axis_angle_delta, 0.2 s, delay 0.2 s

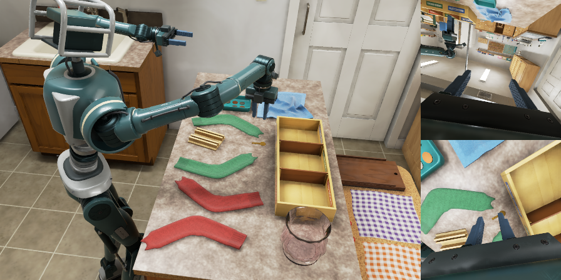R 599 -278 103, 1 -2 -100, 58 -82 3, 32. L 536 190 250, 69 -73 -1, 73 69 1, 85. Base. Camera -170 -1175 900, 41 67 -62, 86 -51 1

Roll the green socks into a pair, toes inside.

right position: 0.2 1.8 -1.4; rotation: 0.21 0.05 -0.98 6.7
left position: 0.0 0.0 0.0
base: 0.0 0.0 0.0
